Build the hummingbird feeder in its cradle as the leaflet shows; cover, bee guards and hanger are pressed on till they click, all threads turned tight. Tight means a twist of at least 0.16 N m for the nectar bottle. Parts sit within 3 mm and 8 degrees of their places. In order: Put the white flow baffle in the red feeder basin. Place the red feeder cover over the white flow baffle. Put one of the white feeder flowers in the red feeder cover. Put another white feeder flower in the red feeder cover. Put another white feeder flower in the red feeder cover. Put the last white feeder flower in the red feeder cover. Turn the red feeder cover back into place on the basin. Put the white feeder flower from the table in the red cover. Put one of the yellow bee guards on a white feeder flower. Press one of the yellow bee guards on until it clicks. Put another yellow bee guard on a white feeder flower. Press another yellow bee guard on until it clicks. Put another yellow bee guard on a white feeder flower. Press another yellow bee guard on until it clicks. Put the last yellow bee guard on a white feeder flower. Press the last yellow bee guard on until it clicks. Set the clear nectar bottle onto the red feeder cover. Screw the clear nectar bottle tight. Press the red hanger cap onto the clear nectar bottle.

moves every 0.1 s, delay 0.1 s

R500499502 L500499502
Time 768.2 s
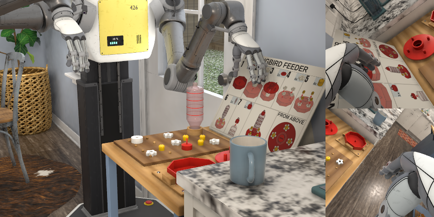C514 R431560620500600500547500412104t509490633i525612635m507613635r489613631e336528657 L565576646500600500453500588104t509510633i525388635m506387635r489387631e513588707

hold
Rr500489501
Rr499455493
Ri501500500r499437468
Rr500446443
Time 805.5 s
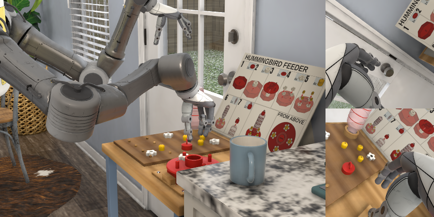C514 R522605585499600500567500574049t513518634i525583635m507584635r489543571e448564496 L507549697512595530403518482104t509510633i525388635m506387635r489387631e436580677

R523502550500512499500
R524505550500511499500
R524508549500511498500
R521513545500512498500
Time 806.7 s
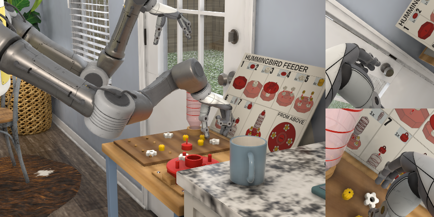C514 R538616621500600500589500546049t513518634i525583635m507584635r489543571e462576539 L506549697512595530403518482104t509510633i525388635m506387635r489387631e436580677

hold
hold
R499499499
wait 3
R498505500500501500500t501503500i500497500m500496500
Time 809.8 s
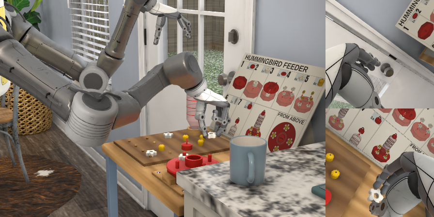C514 R532606591501600500589499546025t515528634i525570635m506569635r489545561e455572513 L506549697512595530403518482104t509510633i525388635m506387635r489387631e436580677

R485496445t500511497
R486496444t500511497
R486497445500499500500t500511498
R486498445t500511498
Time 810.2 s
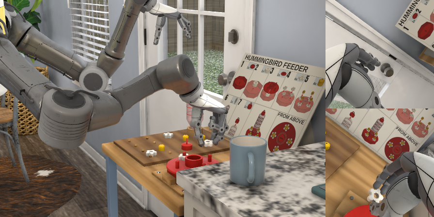C514 R527605567500600501588499547025t515529634i525570635m507569635r489546560e444567494 L506549697512595530403518482104t509510633i525388635m506387635r489387631e436580677

R487499450t500511498
R488499455499499501500t500512497
R490499466t500512497
R493498478t500512497
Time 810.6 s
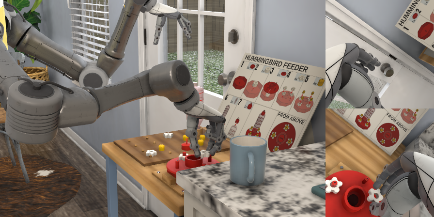C514 R523605546500600500587500549025t515529634i525570635m507569635r489546560e432559480 L506549697512595530403518482104t509510633i525388635m506387635r489387631e436580677

R496499489t500511497
Rt500511498
Rt500511498
Rt500511498
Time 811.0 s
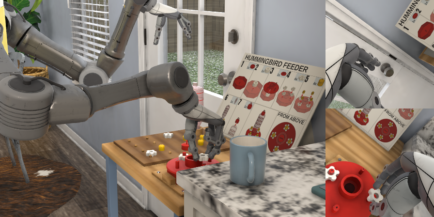C514 R522605542500600500587500549025t515528634i525570635m507569635r489546560e429556476 L506549697512595530403518482104t509510633i525388635m506387635r489387631e436580677

Rt500512497
Rt500512497
R499498501t499512497
R499498502t499511497
Rt499511497
Rt499511497
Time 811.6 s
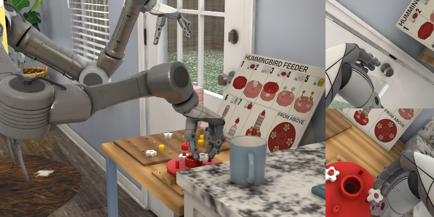C514 R522605542500600500587500549025t515529634i525570635m507569635r489546560e429556476 L506549697512595530403518482104t509510633i525388635m506387635r489387631e436580677

Rt499511497m500496499
Rt499511497
R499500500t499511498
R500505500t499511497m500495498
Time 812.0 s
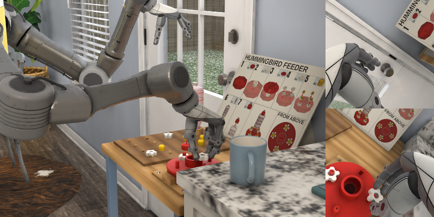C514 R522605542500600500587500549025t515529634i525571635m507569636r489546560e429556476 L506549697512595530403518482104t509510633i525388635m506387635r489387631e436580677

R500509500t499511497
R500509501t499511497
R500508501500500499500t499511497
R499507501t499511498
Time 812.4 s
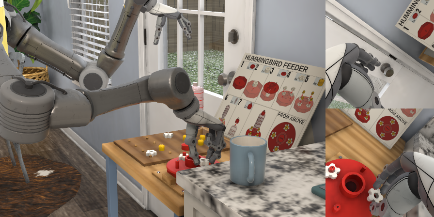C514 R522609542500600500587500549025t515529634i525571635m507569635r489546560e429558477 L506549697512595530403518482104t509510633i525388635m506387635r489387631e436580677

R498508500t499511498
R499508500t499511498
R499507501t499511497
Rt499511497
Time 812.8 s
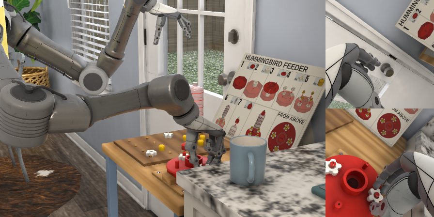C514 R522613542500600500587500549025t515529634i525571635m507569635r489546560e428560478 L506549697512595530403518482104t509510633i525388635m506387635r489387631e436580677

Rt499511497
Rt499511498
Rt498511498
Rt499507498i500497499m500497499
Rt500501500i500499500m500499500
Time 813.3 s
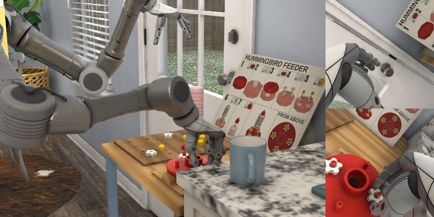C514 R522613542500600500587500549025t515529634i525571635m507569635r489546560e428561478 L506549697512595530403518482104t509510633i525388635m506387635r489387631e436580677

R499498501t500499500i500501500m500501500
hold
Rt500500499i500501500m500501500
Rt500499500i500501500m500501500
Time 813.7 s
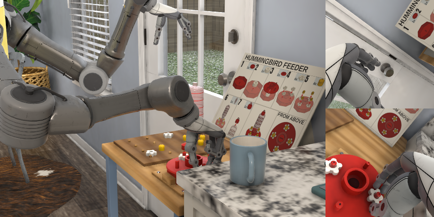C514 R522613542500600500587500549028t515527634i525572635m507570636r489546560e428561478 L506549697512595530403518482104t509510633i525388635m506387635r489387631e436580677

R499498500t499496500i500504500m500505500
R499497500t499493500i500508500m500510500r500498504
R499494501t499491500i500510500m500512500r501497507
R498487501t499494500r501497507
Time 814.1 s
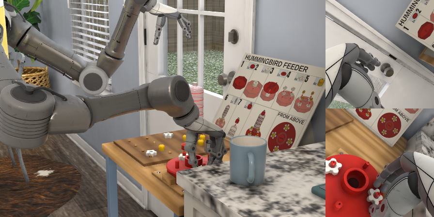C514 R522613542500600500587500549036t514523634i525576635m507575636r489546561e428561478 L506549697512595530403518482104t509510633i525388635m506387635r489387631e436580677

R497482507500498500500i500504500r500499506
R495481522500493500500r500500505
R492484538500488500500
R490490549500486500500t500501500
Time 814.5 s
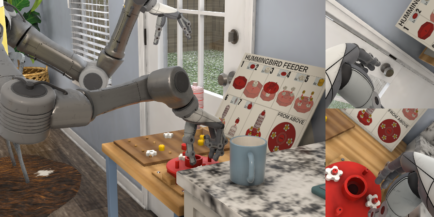C514 R521607546500600500585500552050t513517634i526583635m507583636r489543569e430558478 L506549697512595530403518482104t509510633i525388635m506387635r489387631e436580677

R489495554500486500500
R489497556500486500500
R488498555500485500500
R488499555500485500500
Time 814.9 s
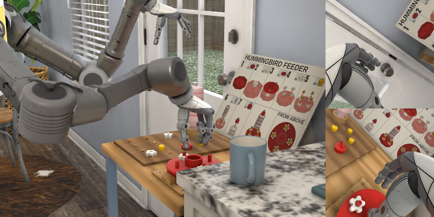C514 R517604567500600500573500568049t513518634i526583635m507583636r490543571e438561485 L506549697512595530403518482104t509510633i525388635m506387635r489387631e436580677

R489499555501485500500
R489500555501486500500
R489501554500486500500
R489501555500486500500
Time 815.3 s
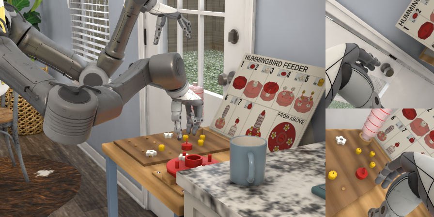C514 R512605590500600500556500583049t513518634i526583635m507583636r490543571e448566497 L506549697512595530403518482104t509510633i525388635m506387635r489387631e436580677

R489501555501485500500
R488503554501485500500
R488505554500485500500
R488508554500486500500
